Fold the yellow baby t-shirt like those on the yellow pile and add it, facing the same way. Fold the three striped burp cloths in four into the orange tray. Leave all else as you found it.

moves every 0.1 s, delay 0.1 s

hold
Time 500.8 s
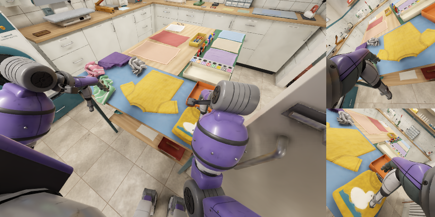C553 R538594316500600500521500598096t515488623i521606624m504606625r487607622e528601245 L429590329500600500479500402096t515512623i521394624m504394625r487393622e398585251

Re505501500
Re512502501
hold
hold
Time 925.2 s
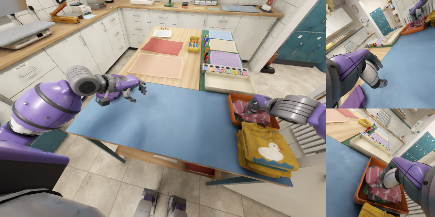C553 R602608326505599511538488592000t513537626i517552626m503550627r487547622e622533237 L471593336519597518430526434040t515481624i521426625m504426625r487425622e392573263

R503484500501504499500
R502481500501504499500
R502481500502504499500
R503480501502504499500
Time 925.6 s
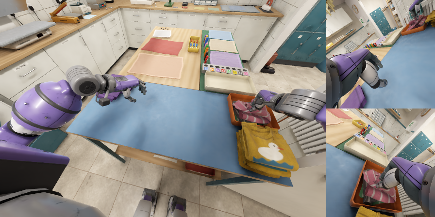C553 R603600326507599514543484589000t513537626i517552626m503550627r487547622e623531234 L471593336519597518430526434040t515481624i521426625m504426625r487425622e392573263

R503479501501504499500
R502479501501505499500
R502478501502505499500
R502477501502504499500
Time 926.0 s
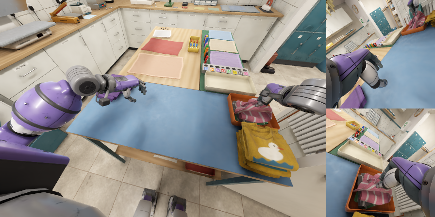C553 R604591327510598516549482585000t513537626i517552626m503550627r487547622e623529234 L471593336519597518430526434040t515481624i521426625m504426625r487425622e392573263

R503477501502504499500
R503477502501504499500e500491500
R502477502501504499500e499490503
R502476503502504499500
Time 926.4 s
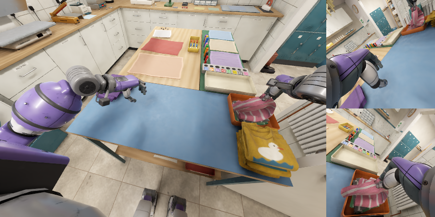C553 R605581328512598517554479582000t513537626i517552626m503550627r487547622e623526234 L471593336519597518430526434040t515481624i521426625m504426625r487425622e392573263

R502476502502504499500
R502476502501504499500
R502477503501503499500
R502478503
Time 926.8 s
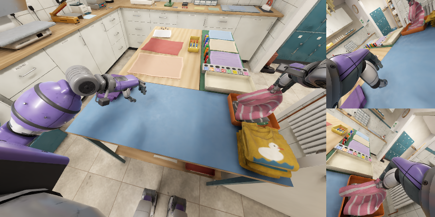C553 R606572328514597519558477578000t513537626i517552626m503550627r487547622e623524234 L471593336519597518430526434040t515481624i521426625m504426625r487425622e392573263

R502477503
R502479502
R502478502
R502479503
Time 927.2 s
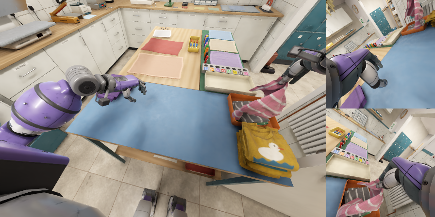C553 R607562329515597519559476577000t513537626i517552626m503550627r487547622e622522234 L471593336519597518430526434040t515481624i521426625m504426625r487425622e392573263

R502480503
R501482503
R501483503e498491503
R501484502
